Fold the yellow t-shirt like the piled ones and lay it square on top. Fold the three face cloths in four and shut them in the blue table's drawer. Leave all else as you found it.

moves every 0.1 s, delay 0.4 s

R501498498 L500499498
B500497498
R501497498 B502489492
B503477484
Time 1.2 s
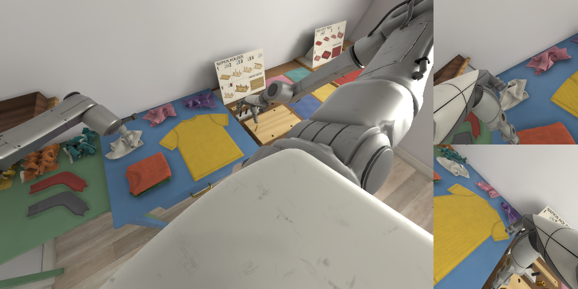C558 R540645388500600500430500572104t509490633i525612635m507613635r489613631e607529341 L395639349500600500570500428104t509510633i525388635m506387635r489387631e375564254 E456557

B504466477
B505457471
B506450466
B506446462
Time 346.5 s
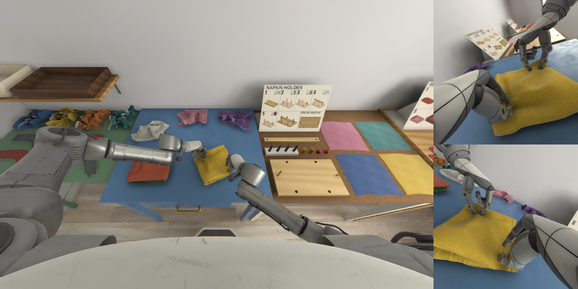C555 R515682341476596511482485597008t516534634i516568636m507547580r489544571e593640247 L480682357524597490416515447000t517459632i518439633m507453578r489456569e387586311 E500554

R498503487499511499500 L506500500500510501500r500499499
R498503488500511499500 L506500500500511500500t499502501i499498501m499500500r500499501
R497503488500511499500 L507500500500511500500i499498501m500500502r500500502
R498503489499510499500 L506500500500509500500t499502501m500500503r500500503
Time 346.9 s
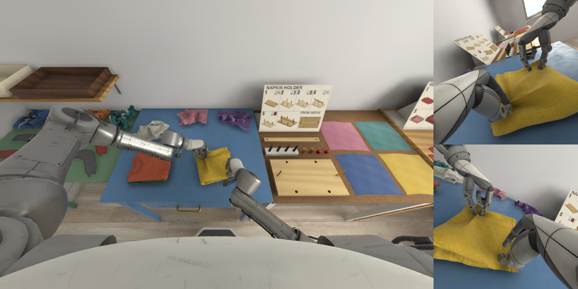C555 R514682336477596515498484599008t516534634i516568636m507547580r489544571e584644237 L482682358522597486409516462000t517457633i518439634m507453574r489456566e396577321 E500554

R499503493499506499500 L504500499500505500500m500500503
R501503497 Li500499500m500500503r500501502
Lr500501502
Lm500500502
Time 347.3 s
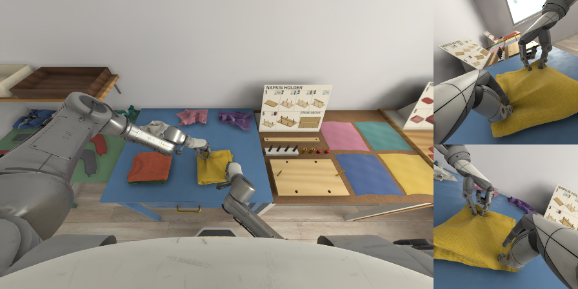C555 R513682332480596518513484598008t516534634i516568636m507547580r489544571e574646229 L484682358520597483404515476000t517459633i517437635m507453573r489455565e406572327 E500554

L501501499500500500500
Lr500500501
hold
Lm500500501
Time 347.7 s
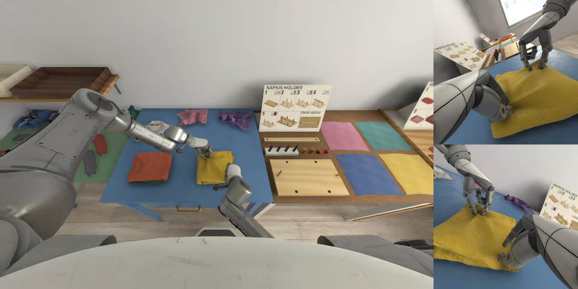C555 R512682330481596519518485597008t516534634i516568636m507547580r489544571e571646226 L485682358519597482403515481000t517460634i517436635m507453577r489456568e409571329 E500554

Rt499497502
hold
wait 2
Rt499495500
hold
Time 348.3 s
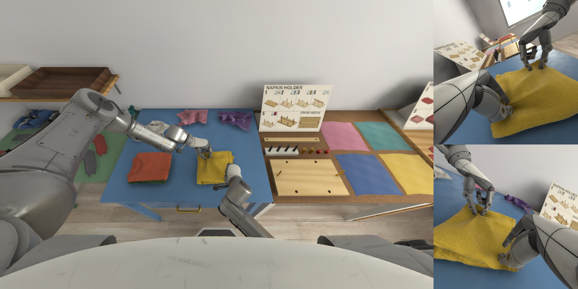C555 R512682330481596519518485597007t516534634i516568636m507547580r489544571e571646227 L485682358519597482403515481000t517460634i517436635m507453578r489457570e409571329 E500554

hold
Rt499495500
hold
hold
hold
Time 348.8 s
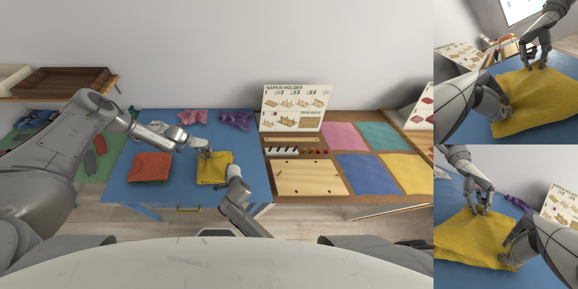C555 R512682330481596519518485597007t516534634i516568636m507547580r489544571e571646227 L485682358519597482403515481000t517460634i517436635m507453579r489457570e409571329 E500554

R502501499t499495501 L500499499
R502491499e507499508 L500489499t500502501i500499501r500500501
R502481499e509499511 L500478499500499500500t499504501i499498501m500500501
R502479500500496499500 L500476498500496500500t499505500i499497500r500500502
R501483500500491500500t500503500 L500482496500492500500t499505500m500500501r500500501
R501489502500487500500 L499489494500487500500
R502494505500485500500 L498494493500484500500
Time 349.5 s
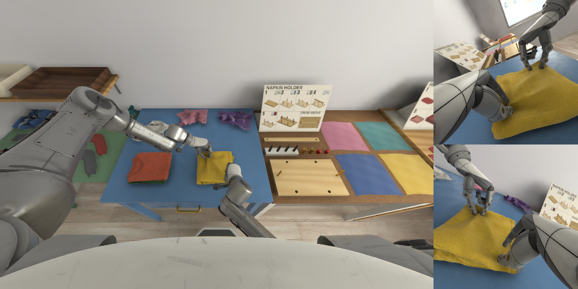C555 R513679330481596518518485597011t515530635i516568636m507547580r489544571e572646227 L485679358519597482403515481002t517461634i517435635m507453579r489457570e409570329 E500554

R503496508500483500500t500502500 L496496490500483500500
R503496511499482500500 L495496488500483499500
R503496512500482500500 L494496486500482499500
R503496513500483500500 L494497485500482500500
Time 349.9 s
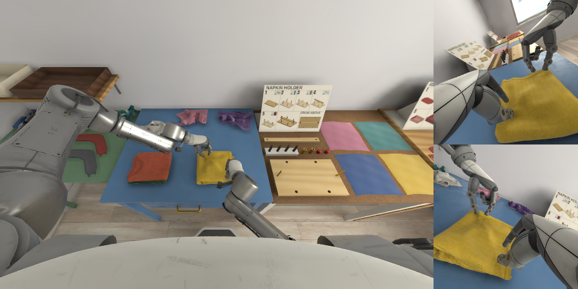C555 R513673331479597516504485599010t515532635i516568636m507547580r489544571e579645232 L485673357521597485407515467008t516466634i517433635m507453580r489457571e400567326 E500554

R503497513500483500500 L494497484500483500500
R503497514500482500500 L495497484501483500500
R503498514500482500500 L497498484501483500500
R502498514499483500500 L498499485500482500500t500499500
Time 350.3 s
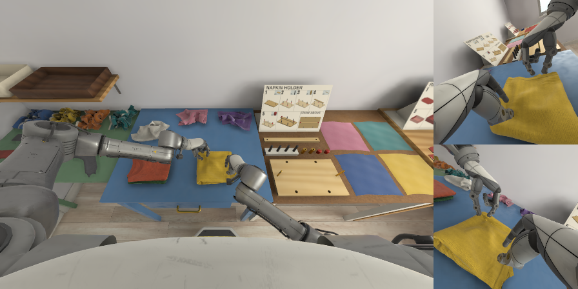C555 R514672335476597510479485597008t516533635i516568636m507547580r489544571e592641243 L483671352524597490418515444008t516467634i517432635m507453580r489457571e384582310 E500554

R501499513499483500500 L500500486500482500500i500500501
R501499513500483500500e521470541 L501500486501483500500
R499499512500483501500 L502500485501483500500
R497500513500482501500 L504501485500483500500
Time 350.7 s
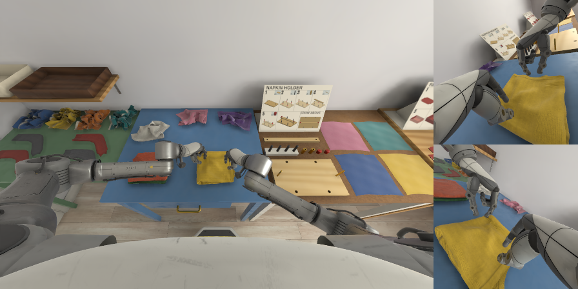C555 R514671341475597503454485588008t516533635i516568636m507547580r489544571e604633258 L480670346525597496435514426008t516467634i517432635m507453580r489457571e377598292 E500554

R494501514500482500500 L506502484500483500500
R493501515499483500500 L506502484501483500500e518528475
R492501514499483500500 L506502484501483500500
R492501514500482500500 L506502486500483500500
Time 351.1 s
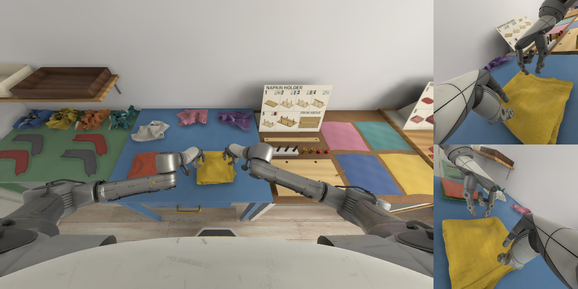C555 R514671347475597497434485574008t516533635i516568636m507547580r489544571e613621275 L480670341525597503456514411007t516466634i517432636m507453580r489457571e378612278 E500554

R492501513500482500500 L507503486500483500500
R493501511500483500500 L507503487500483500500
R493502509500483500500 L506503489500482500500
R494502507500483500500 L505503491501483501500e528518486
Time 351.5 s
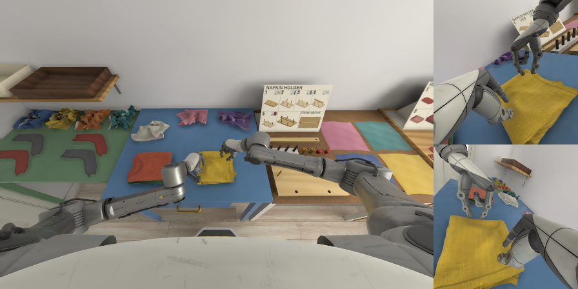C555 R511672353477597490417486554008t516533635i516568636m507547580r489544571e614607293 L482671336524597510480514403007t516466634i517432636m507453580r489457571e385624266 E500554

R496505504499486500500 L504507494501486501500
R497511501499489500500 L503512497500490500500
R499519499500493500500 L502520498500494500500
R499523498 L501524498
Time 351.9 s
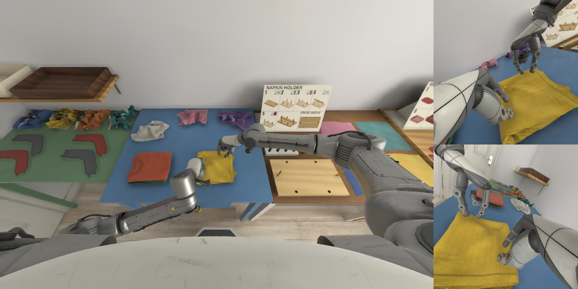C555 R508673357480597485406485531008t516533635i516568636m507547580r489544571e607593310 L483672331521597515506514401007t516466634i517432636m507453580r489457571e396634256 E500554

R499516498 L500516499
Rt500501499
L500501499t500501500
hold
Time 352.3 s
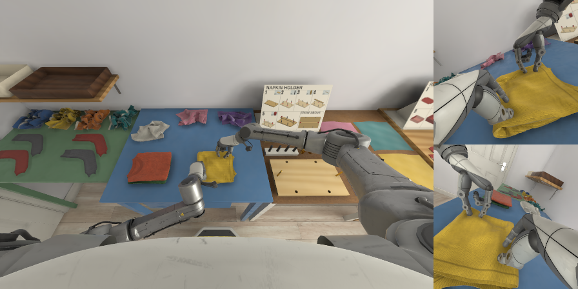C555 R507679358482597482403485518008t516533635i516568636m507547580r489544571e600595313 L484679330519597518519514403007t516466634i517432636m507453580r489457571e404639251 E500554

Rt500499500
Lt500502500i500501499
hold
hold
Rt500499501
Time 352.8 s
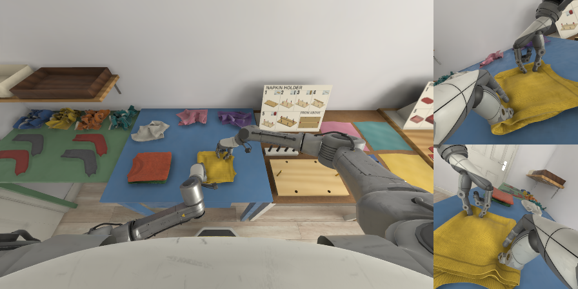C555 R507682358482597482403485518007t516535634i516568636m507547580r489544571e598598313 L484682331519597518519515403006t516465634i517432636m507453580r489457571e404639251 E500554

R500500498t500498501 Lt499500500i500501500
Lt500495499i501505499m500500499r500500499
R500500499 Lt501491497i502509497m500500496r500500497
R501500496500503500500 L498501499500503500500t500490497i501510497
R502500492500507500500 L496501498500507500500t500494499i500505499m500500497r500500497
R504500488500510500500 L495500498500510500500t500498500m500500497r500500497
R504500487499511500500 L495499498500511500500t499499500i500501500m500500497r500500497
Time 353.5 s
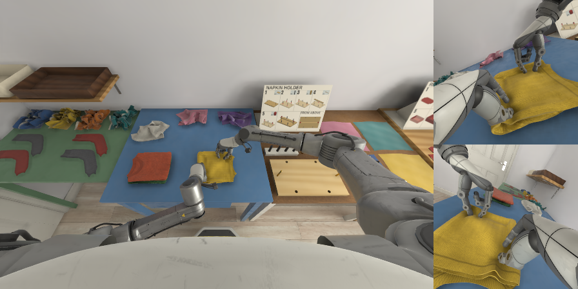C555 R507682358482597482403485518007t516535634i516568636m507547580r489544571e598597313 L484682331519597518519515403003t516463633i517436635m507453579r489457571e404639250 E500554

R504500486499511501500 L495500498500511500500t499501500i500499500m500500497r500500497
R504501486500510501500t499497501 L495501499500510500500t499502501i500498501m500500497r500499497
R503500486500510501500 L495501499500510500500t499503501r500499499
R503500486500510500500 L496500498500510500500i499497501m500500501
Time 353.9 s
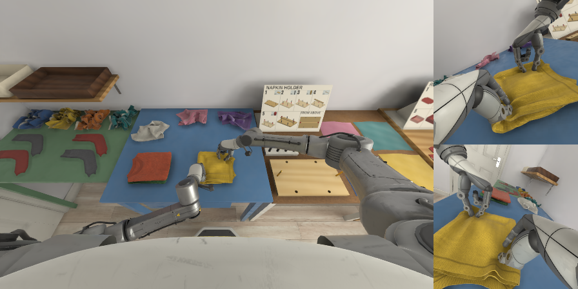C555 R508682355481597484405486528007t516535634i516568636m507547580r489544571e602596311 L483682330520597516509514401000t517458632i518441634m507453575r489456567e400637251 E500554

R503501486500511500500 L496500498500510500500t499503501m500500503r500500502
R503501486500511500500 L496501499500510500500m500500504r500500503
R504501485500511501500t499497500 L496501499500510500500t499504501r500500503
R504501485501510501500 L496500499500510500500m499500502r500500503
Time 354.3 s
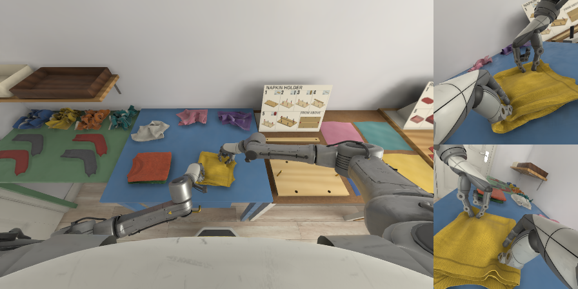C555 R509682351478597486410486542007t516535635i516568636m507547580r489544571e609599305 L481682330522597513494515401000t517459632i518439634m507453572r489456564e392633254 E500554

R503501485501510500500t499496500 L497500499500510500500m499500502
R502500486500511500500 L498501499500510500500r500501502
R502501486500511500500 L498501499500510500500m500500502
R502501485500510501500t499496501 L498500500500511500500i500499501
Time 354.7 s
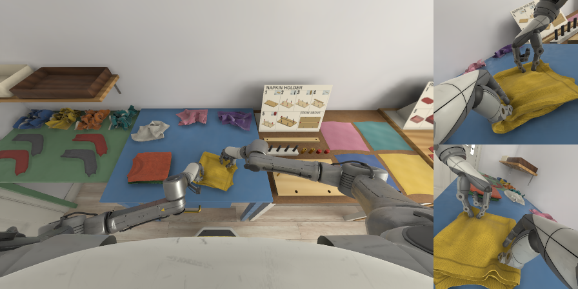C555 R511682346476597490418486555006t516535634i516568636m507547580r489544571e612609292 L480682329523597510479515403000t517459633i517437635m507453575r489456567e386628257 E500554

R502500485500510500500 L498501499499510500500
R502500485501511500500 L498501500499510500500
R502501486501511500500 L498501500500510500500
R502501485500511500500 L499501499500510500500
